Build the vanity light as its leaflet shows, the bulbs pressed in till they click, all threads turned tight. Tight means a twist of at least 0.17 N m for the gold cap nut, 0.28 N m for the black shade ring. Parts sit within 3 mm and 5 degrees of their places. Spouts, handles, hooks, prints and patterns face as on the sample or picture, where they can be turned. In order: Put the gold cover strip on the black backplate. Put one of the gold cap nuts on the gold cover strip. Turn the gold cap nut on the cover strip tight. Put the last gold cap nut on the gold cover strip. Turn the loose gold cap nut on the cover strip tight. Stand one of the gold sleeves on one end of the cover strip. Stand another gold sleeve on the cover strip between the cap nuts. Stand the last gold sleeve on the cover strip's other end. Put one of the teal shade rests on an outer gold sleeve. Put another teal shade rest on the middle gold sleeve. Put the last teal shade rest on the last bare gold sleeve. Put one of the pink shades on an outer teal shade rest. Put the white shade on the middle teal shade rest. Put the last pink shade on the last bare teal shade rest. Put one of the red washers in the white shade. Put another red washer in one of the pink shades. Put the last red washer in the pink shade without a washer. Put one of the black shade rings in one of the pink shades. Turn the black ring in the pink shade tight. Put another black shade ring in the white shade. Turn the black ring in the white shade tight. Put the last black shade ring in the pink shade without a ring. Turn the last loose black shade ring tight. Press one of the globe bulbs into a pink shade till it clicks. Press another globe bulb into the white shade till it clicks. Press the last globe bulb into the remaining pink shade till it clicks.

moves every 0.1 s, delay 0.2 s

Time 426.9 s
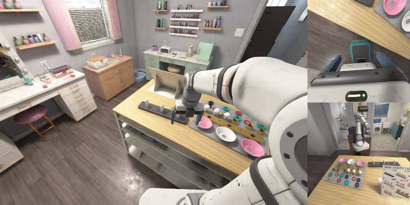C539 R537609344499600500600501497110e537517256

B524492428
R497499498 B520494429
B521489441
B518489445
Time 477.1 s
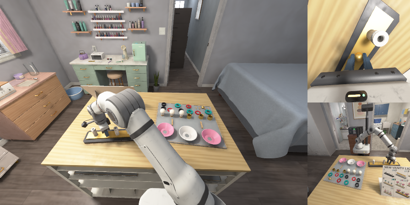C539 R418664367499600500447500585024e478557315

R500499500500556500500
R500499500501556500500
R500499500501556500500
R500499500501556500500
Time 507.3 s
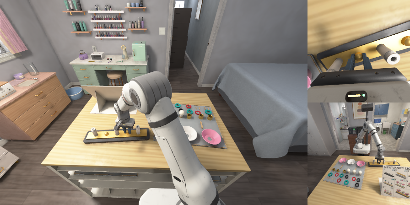C539 R454663369500600500404500529022e497543315

R500500500500557499500
R500500500501557499500
R500500500501558499500
R500500500500558500500
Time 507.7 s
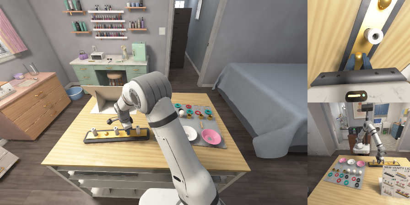C539 R454663369500600500457500590022e497543315

R500500500500557500500
R500501500500557500500
R500501500500557500500
R500501500501557500500
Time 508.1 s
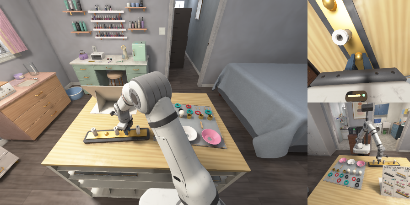C539 R454663369500600500539500592022e497543315

R500501500501557500500
R500501500500557499500
R500501500500558499500
R500501500500558500500
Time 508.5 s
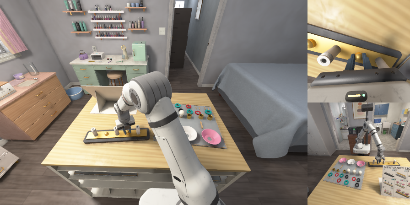C539 R454663369500600500594500533022e497543315

R500501500501557500500
R500501500501557499500
R500501500500557500500
R500501500500557500500
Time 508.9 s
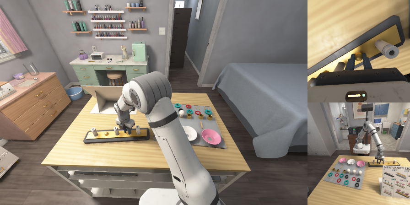C539 R454663369500600500588500452022e497543315

R500501500500557500500
R500501500500557500500
R500501500500558499500
R500501500501558499500
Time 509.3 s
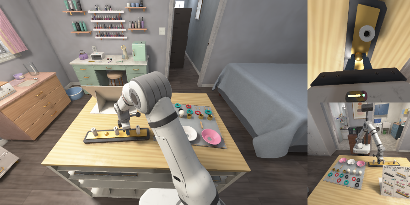C539 R454663369500600500523500403022e497543315

R500501500501553500500
R500501500500534500500
hold
hold
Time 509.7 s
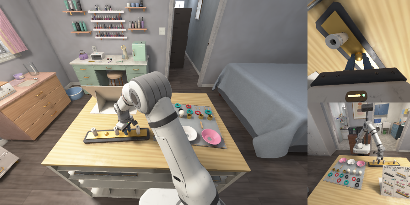C539 R454663369500600500439500420022e497543315

hold
R500501500500500500510
hold
hold
hold
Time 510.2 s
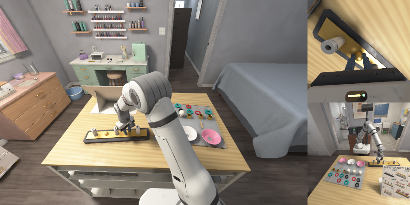C539 R454663369500600500435500424024e497543315

R500500500500487500500
R500500500500465500500
R500500500500449500500
R500499500500443500500
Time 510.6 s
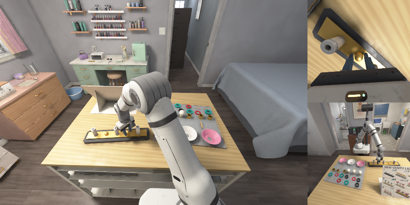C539 R454664369500600500446500416032e497544315

R500499500500442500500
R500500500499443500500
R500500500499443500500
R500500500500443501500
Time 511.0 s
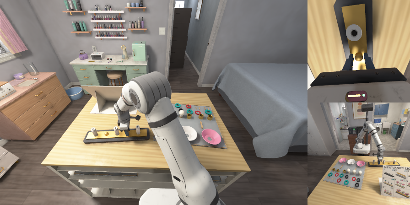C539 R454664369500600500515500401032e497543315

R500499500500443501500
R501500500500443500500
R500500500500443500500
R500500500499443500500
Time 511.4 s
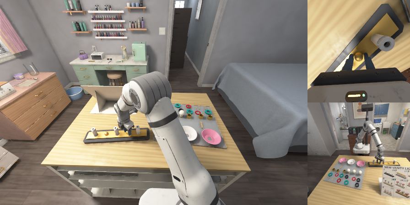C539 R454664369500600500589500454032e497543315

R500500500499443500500
R500500500500442500500
R500500500500442500500
R500499499500443500500
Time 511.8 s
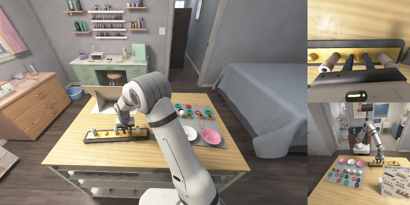C539 R454664369500600500594500535032e497544315

R500500500500443500500
R500500500500443500500
R500500500500443500500
R500500500499443500500
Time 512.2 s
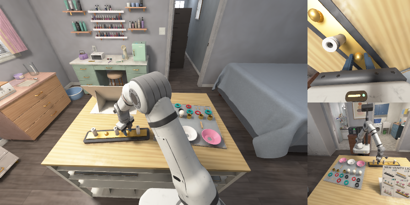C539 R454664369500600500537500593032e497544315

R500499500499443500500
R500500500500443500500
R500500500500443501500
R500500499500443500500
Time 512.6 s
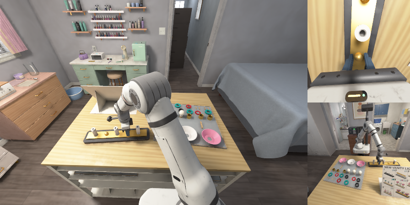C539 R454664369500600500465501594032e497544315

R500499500500443500500
R500499500500442500500
R501500500500442500500
R501500500499443500500
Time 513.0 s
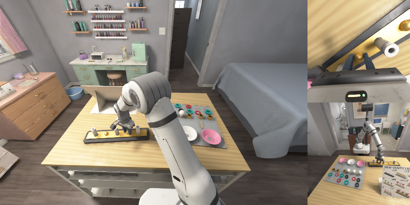C539 R454664369500600500404500527032e497544315

R500500500499456500500
R500500500500478501500
hold
R500499500500499500500
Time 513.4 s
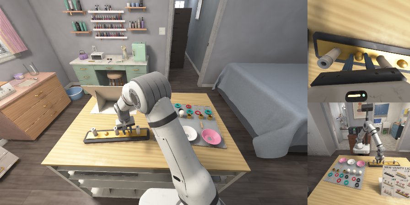C539 R454664369500600500409500458032e497544315

R500500500500500500486
hold
hold
hold
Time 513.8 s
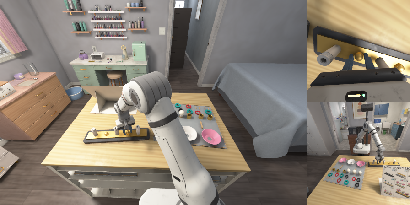C539 R454664369500600500410500456025e497543315

hold
R501499500500500500493
hold
R501499500500500500504
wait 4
R501499500500523499500
R501500500500547499500
R500500500500557500500
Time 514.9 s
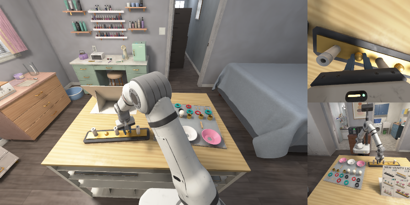C539 R454664369500600500410500456024e497543315

R500500500500557500500
R500500500500557499500
R500500500500557499500
R500500500501557499500
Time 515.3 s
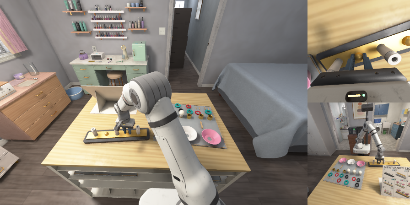C539 R454664369500600500404500529024e497544315

R500500500500557499500
R500500500500557500500
R500500500500558500500
R500500500500558500500
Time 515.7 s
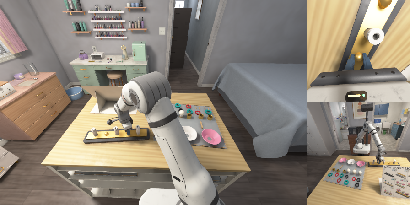C539 R454664369500600500457500590024e497544315

R500500500501557500500
R500500500501557500500
R500500500500557500500
R500500500500557500500
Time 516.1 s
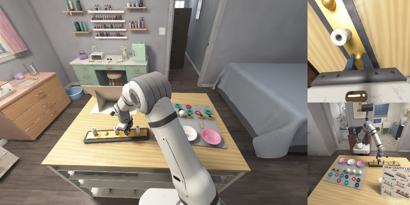C539 R454664369500600500548500588024e497544315

R500500500500557499500
R500500500500558499500
R500500501500558500500
R500500501501557500500
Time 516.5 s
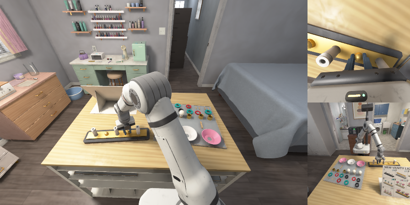C539 R454664369500600500597500523024e497544315

R500500501501557499500
R500500500500557499500
R501500500500557500500
R501500500501557500500
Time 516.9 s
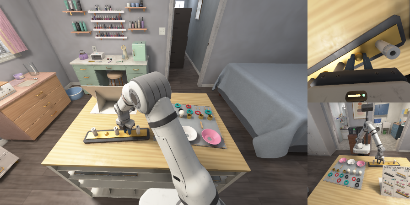C539 R454664369500600500582500443024e497544315

R501500500501557500500
R501500500500557500500
R501500500500558500500
R501500500500558499500
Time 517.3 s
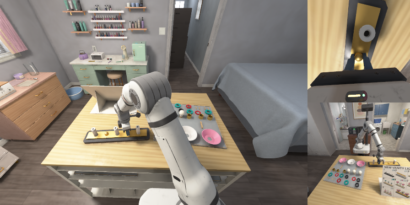C539 R454664369500600500513500401024e497544315

R501500500500553499500
R501500500500534499500
hold
R501500500500502500500
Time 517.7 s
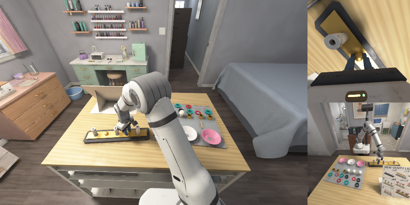C539 R454664369500600500445500417024e497544315

hold
hold
R501500500500499500510
R501500500500499500509
hold
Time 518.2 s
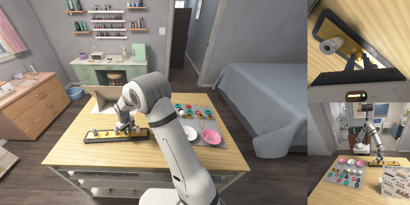C539 R454664369500600500435500424024e497544315

hold
R499499500500496500500
R499499500500477500500
R500500500500456500500
